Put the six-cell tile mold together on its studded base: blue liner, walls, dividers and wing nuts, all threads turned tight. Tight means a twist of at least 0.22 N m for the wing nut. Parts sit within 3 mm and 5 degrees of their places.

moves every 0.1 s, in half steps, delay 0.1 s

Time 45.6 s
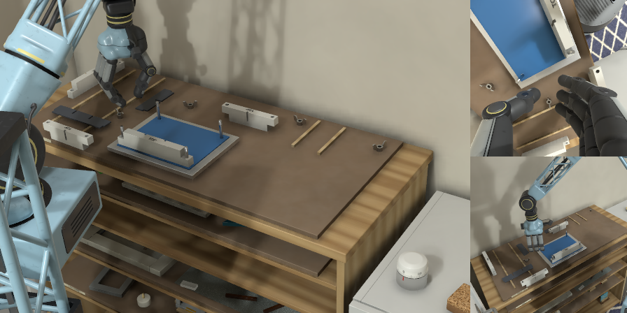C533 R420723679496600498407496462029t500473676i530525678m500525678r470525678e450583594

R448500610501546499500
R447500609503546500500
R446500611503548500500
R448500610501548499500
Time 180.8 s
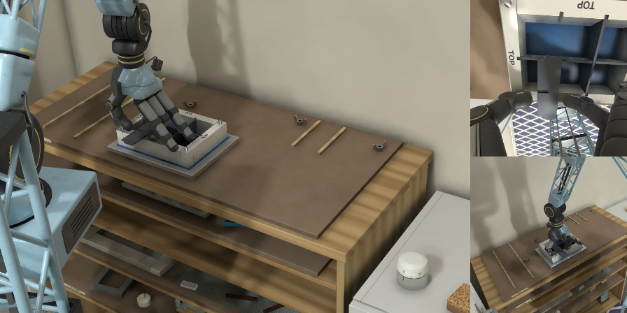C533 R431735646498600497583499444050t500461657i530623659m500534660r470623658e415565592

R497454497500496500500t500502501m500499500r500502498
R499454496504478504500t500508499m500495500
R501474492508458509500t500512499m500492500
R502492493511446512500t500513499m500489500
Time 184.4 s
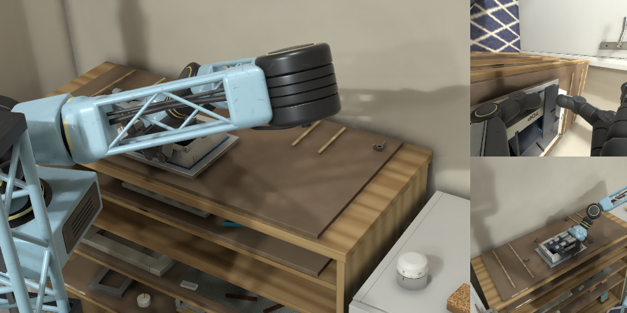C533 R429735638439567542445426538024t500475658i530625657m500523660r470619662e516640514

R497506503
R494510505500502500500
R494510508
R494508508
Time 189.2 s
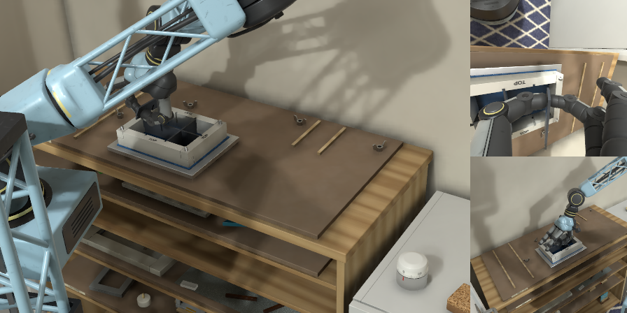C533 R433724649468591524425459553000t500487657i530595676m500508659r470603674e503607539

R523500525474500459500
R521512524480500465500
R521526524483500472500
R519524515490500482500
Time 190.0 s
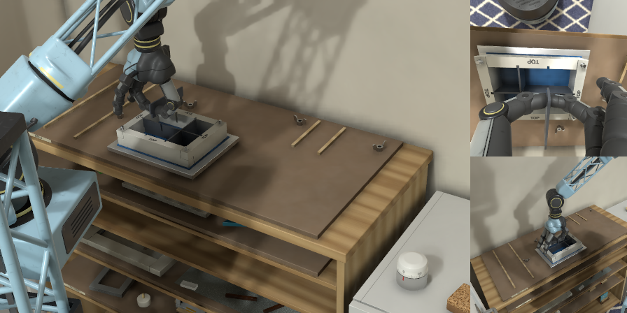C533 R440727655498600505418495558000t500487657i530595676m500508659r470603674e482591567

R495510491504500499500
R487518479509500498500
R480522475510498496500
R482522476510498494500
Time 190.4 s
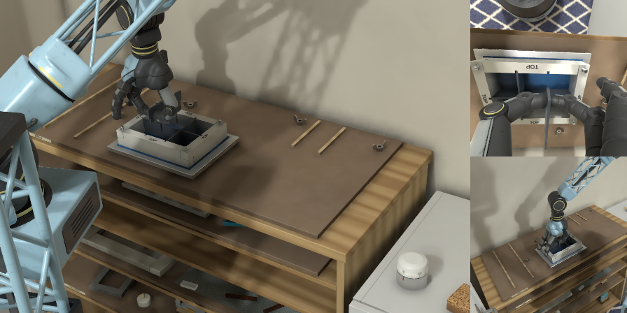C533 R439730653499600509418494557000t500487657i530595676m500508659r470603674e482591566

R488520484507498496500
R496516493
R501512499
R501508501
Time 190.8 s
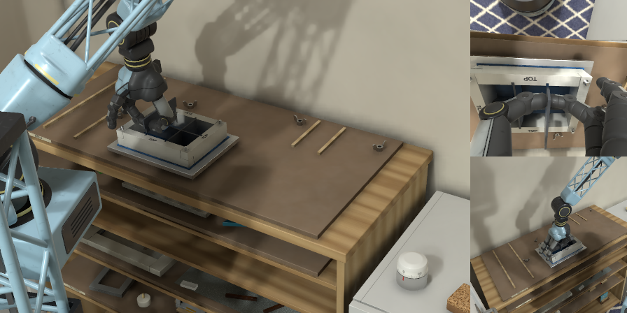C533 R437734650501599513417494556000t500487657i530595676m500508659r470603674e480588567

hold
R497502500
R499502499
R499502499
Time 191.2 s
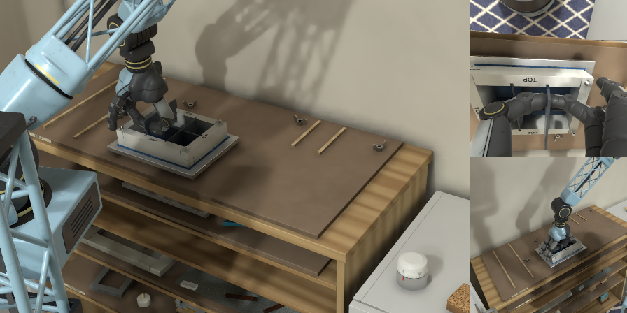C533 R436735650501599513417494556000t500487657i530595676m500508659r470603674e480589568

hold
R500502500e506506500
R500506500
R503510500
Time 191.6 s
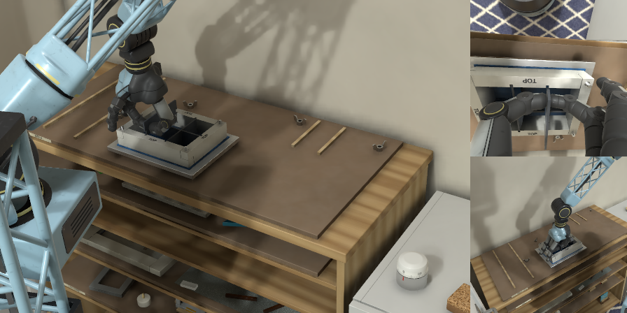C533 R436736650501599513417493556000t500487657i530595676m500508659r470603674e480589568

R500510500
R500508500
R500506500
R501502501
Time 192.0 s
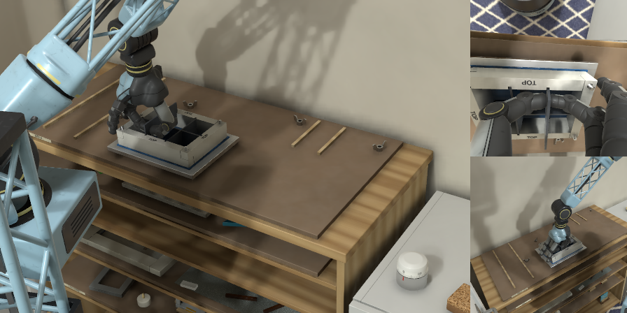C533 R437737650501599513417494556000t500487657i530595676m500508659r470603674e481590569

R500502503
R497502500
R496502496
R498500494
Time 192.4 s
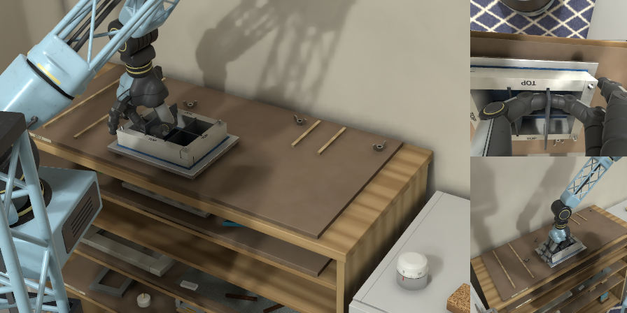C533 R436738650501599513417494556000t500487657i530595676m500508659r470603674e481591570

R499502496t500513492m500477483
R503502497
R504502502
R505500506
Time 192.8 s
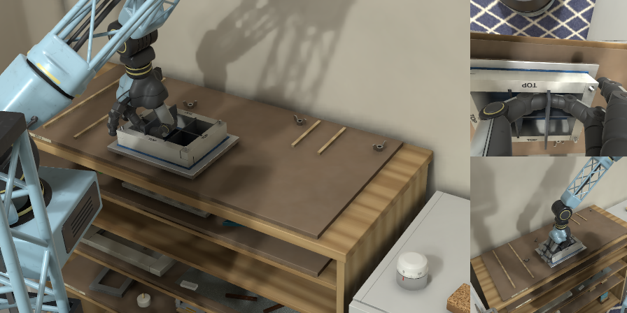C533 R436738650501599513417494556000t500487657i530595676m500508659r470603674e480591569

R502502506
hold
R497502500
R496502498
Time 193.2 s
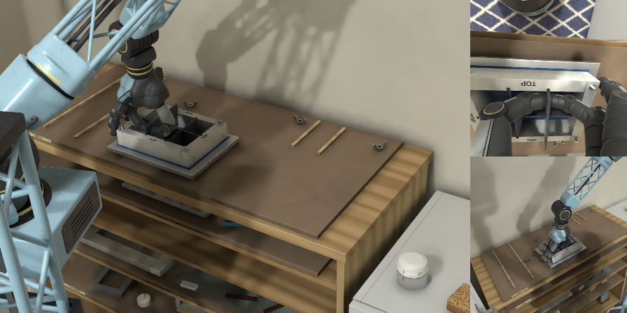C533 R437739650501599513417494556000t500487657i530595676m500508659r470603674e481591570

hold
R500500497
R501500499
hold
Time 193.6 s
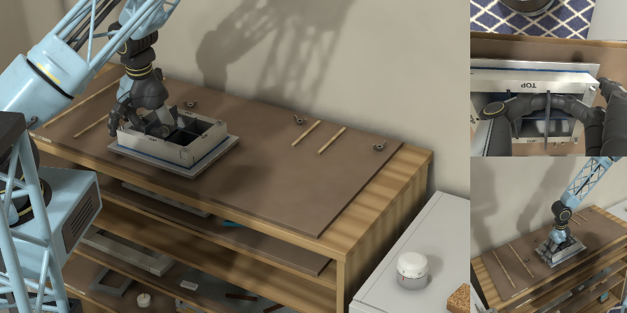C533 R436739650501599513417494556000t500487657i530595676m500508659r470603674e480591570

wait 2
R500502500
R501504501
R500504503
R497502500
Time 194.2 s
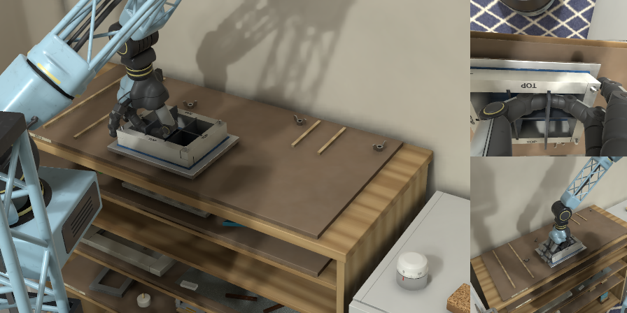C533 R437740650501599513417494556000t500487657i530595676m500508659r470603674e481591570

R497502497
R499502496
R500502497
R503502500
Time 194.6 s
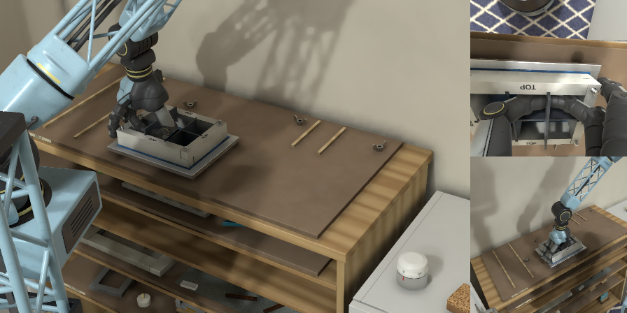C533 R436740650501599513417493556000t500487657i530595676m500508659r470603674e480592571

R501502501e506508500
R501504501
R500506500
R500506500
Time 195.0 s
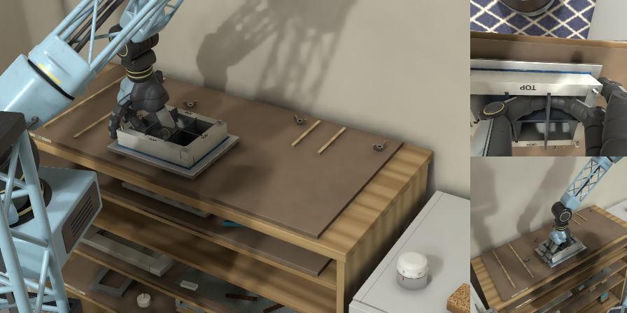C533 R437741650501599513417494556000t500487657i530595676m500508659r470603674e481593571

R500506500
hold
hold
Rt500510495m500482488r500503498
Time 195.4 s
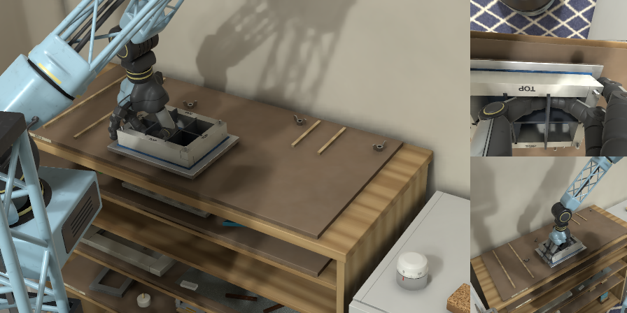C533 R436741650501599513417494556000t500487657i530595676m500508659r470603673e481593571

Rt500503498m500493496r500501499
Rt500499500m500499500r500501500
Rm500501500
Rt500499500
Rt500499500m500501500r500501500
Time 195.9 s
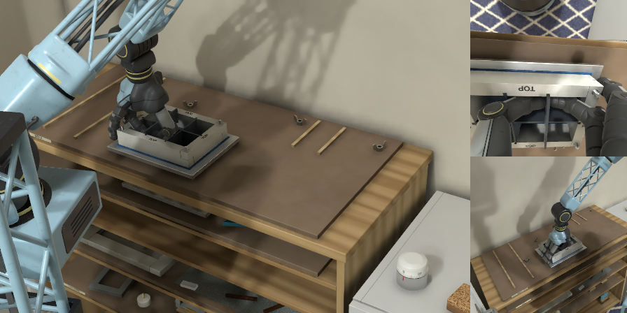C533 R436741650501599512417494556000t500486657i530595676m500509660r470602674e481593572

Rt500496500i500504498m500503500r500502499
Rt500493500i500512494m500507500r500508494
Rt500493501i500520489r500513491
Rt500493501i500517490r500510493
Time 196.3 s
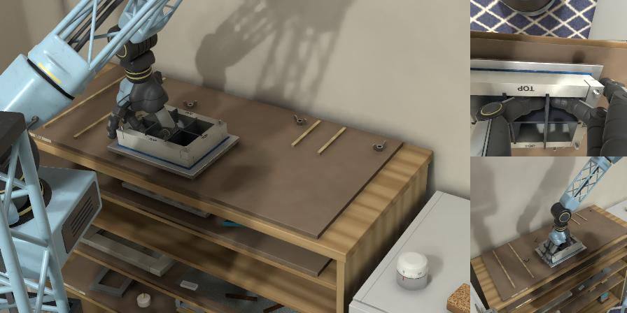C533 R436741650502599512417495556006t500484656i530602672m500512659r470606672e481593572

Rt500493502i500514491m500505502r500515488
R503504497t500492502i500511492m500505502r500509492
Ri500508493m500506502r500509492
Rt500492503i500505496m500506502
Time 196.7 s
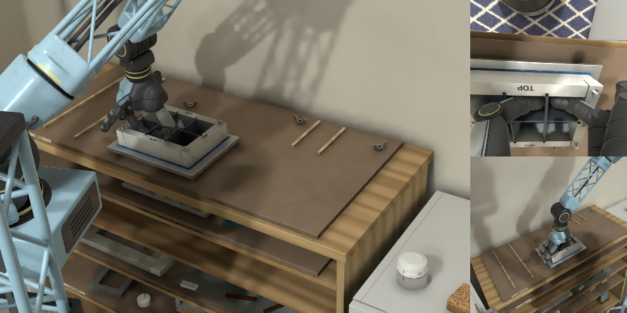C533 R436741650502599512417495556008t500482656i530621660m500513659r470617664e480593572

Rm500507502
Rm500507503r500506494
Rt500492504m500507503r500503497
Rm500508503
Rr500506495
Rm500508503
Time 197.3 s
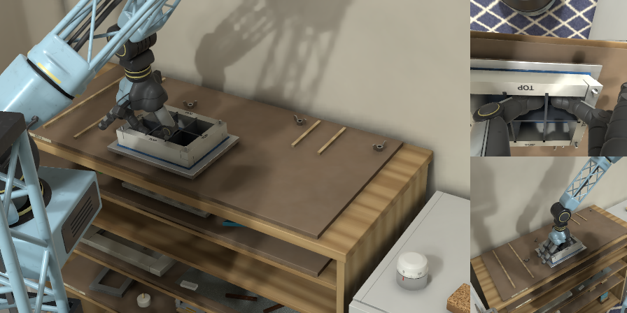C533 R436741650502599512417495556011t500480657i530625657m500514659r470617663e480592572

Rm500508503r500508493
Rm500509503r500503497
Rt500492503
R503496497t500492504
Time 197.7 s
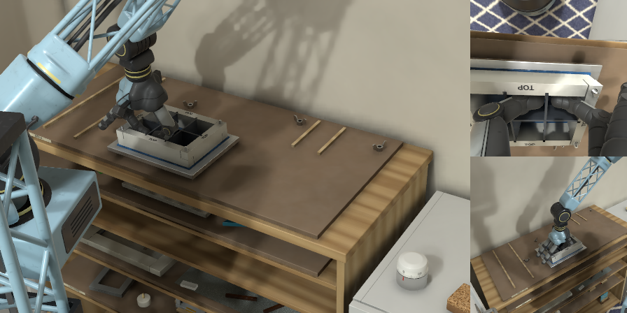C533 R436741650502599512417495556011t500480657i530625657m500514659r470624657e480592572

R503472497m500510504
R503446497e499472463
R501428499t500499500m500499500e498464456
R500438500t500506498m500494498e495468464
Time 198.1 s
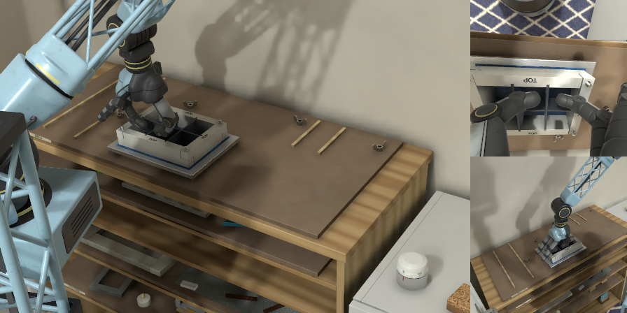C533 R437733650501599513417494556027t500473661i530625657m500523663r470624657e480589568

R499468501t500508497m500493497e497484481
R499492501
hold
hold
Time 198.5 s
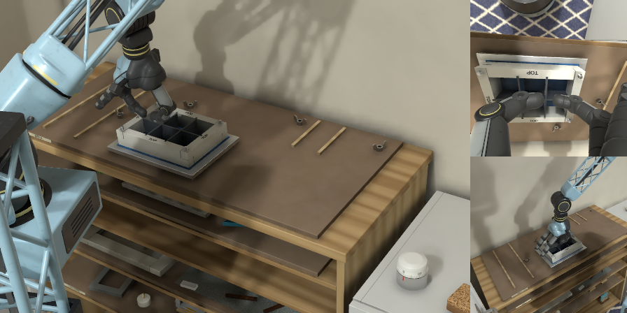C533 R436727650501599513417494556013t500480658i530625657m500517660r470624657e479585563

Rt500499502i500499501m500502502r500499501
Rt500485513i500492507m500516513r500492507
Rt500459521i500482513m500542520r500480514
Rt500437517i500472518m500556516r500471518
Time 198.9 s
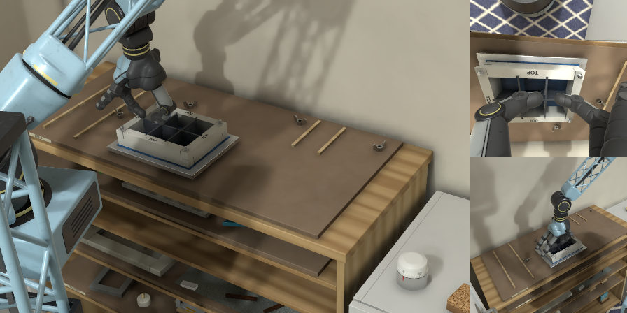C533 R436727650501599513417494556029t500474666i530621661m500526669r470620661e479585563

Rt500442505m500551505r500474514
Rt500464498i500483508m500530499
Rt500482495m500515498
Rm500510498
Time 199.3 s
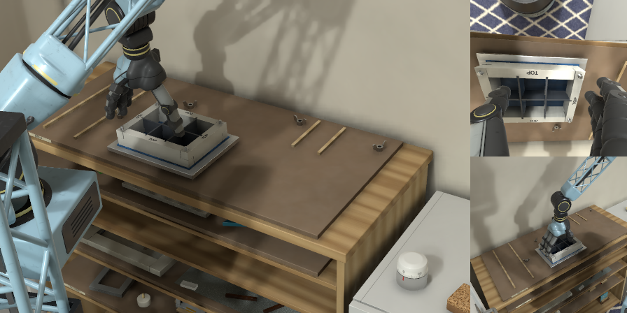C533 R436727650501599513417494556147t500413678i530593677m500583680r470592677e479585563

Rt500496499
R500492500t500500499i500496500m500498499r500496500
R499478501t500505500i500493501m500492500r500492501
R497470505500506500500t500509500i500491500m500489500r500490500
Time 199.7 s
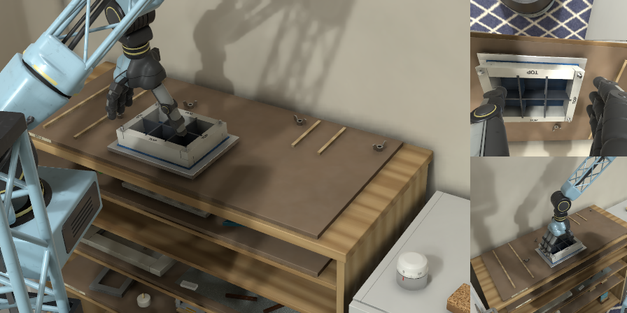C533 R436726650501599513417494556152t500409676i530588678m500587678r470588678e479584563

R493478514500518500500t500510500i500490500m500490500r500490500
R487488522500528503500t500510500i500490500m500490500r500490500
R484496525500534503500t500508500i500490500m500490500r500490500e481496524
R484500525500536503500t500507500i500490500m500490500r500489500e481498530
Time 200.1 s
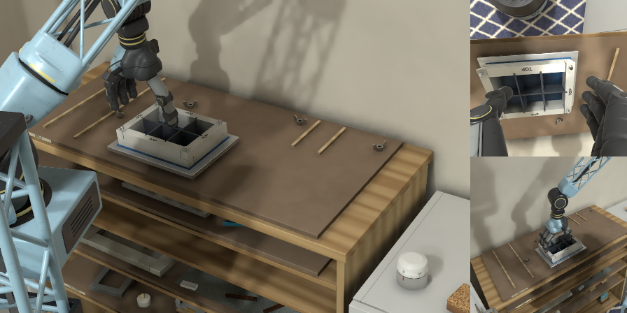C533 R435722653502599513427493568129t500421677i530576678m500573679r470575678e476581564

R486502526500538503500t500506500i500489500m500489500r500489500e477498531
R483500529500538503500t500507499i500489500m500489500r500489500e473496532
R483500529501538501500t500507499i500489500m500489500r500489500e473496532
R484500527501538501500t500508499i500489500m500489500r500489500e474496531
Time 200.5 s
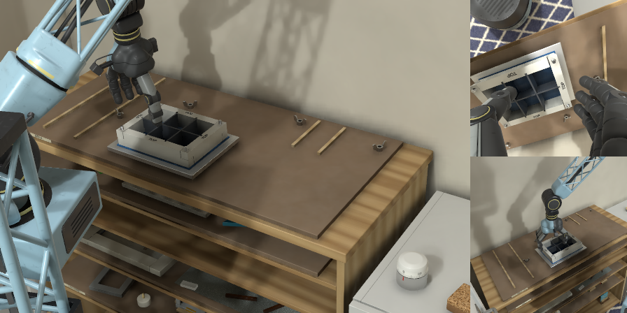C533 R431722659503599511448492585108t500429677i530562678m500560678r470561678e471581570

R484502527501538501500t500509500i500489500m500489500r500488500e474498531
R484502527501538501500t500510500i500489500m500489500r500488500
R481500527501538501500t500510500i500488500m500489500r500488500
R484500527501538501500t500511500i500488500m500489500r500489500
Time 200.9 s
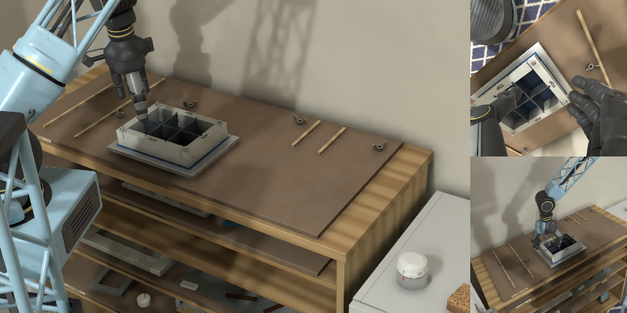C533 R428722665505599511475491596085t500439676i530549678m500547679r470547678e465580577

R484500527501538501500t500510500i500488500m500488500r500489500
R484500527501536501500t500510500i500488500m500488500r500488500e476502527
R481500527501536501500t500510500i500488500m500488500r500488500e477504526
R484502527503538503500t500511500i500488500m500488500r500488500e474502525
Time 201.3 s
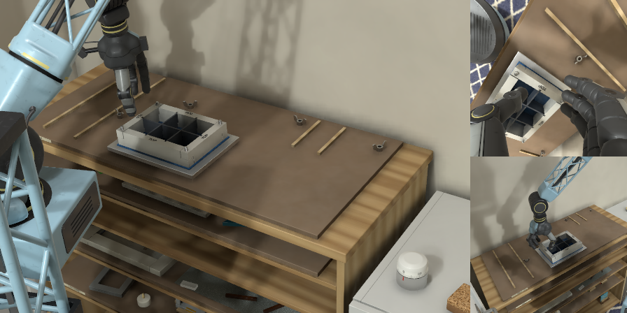C533 R425722671506599510502490599060t500450676i530535678m500533679r470534678e459580583

R484502527504538502500t500512500i500489500m500489500r500488500e472500525
R484500527503538500500t500512500i500494500m500494500r500494500
R481500527501538501500t500512500i500494500m500496500r500495500
R483502529501538501500t500512500
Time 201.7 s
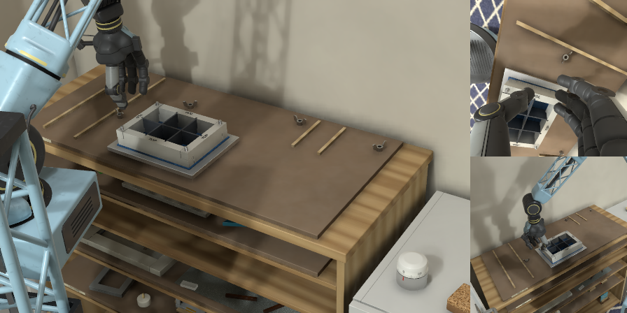C533 R421723677508599509530489595036t500463676i530523678m500522679r470522678e453580588

R484502527503538500500t500513500
R486502526503538500500t500503499i500497499m500497499r500498499e472502522
R483500526504538502500t500508497i500495498m500495498r500495498e476504521
R484502525504538502500t500503500i500500499m500500499r500501500e475504520
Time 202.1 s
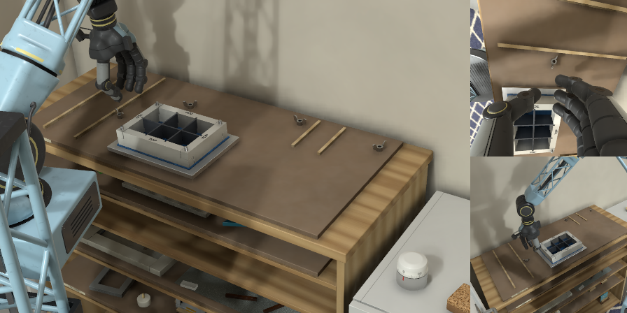C533 R418723682509599508556488582023t500474676i530519678m500520678r470519678e447581594

R486504523503536500500t500503500i500500499m500499500r500499500e470502521
R487506519503536500500t500506498i500498499m500498499r500498499e473504521
R487508519504534499500t500510496i500495499m500495498r500495498e475504520
R490516516503526500500t500500501i500502502m500502501r500502501e479510521
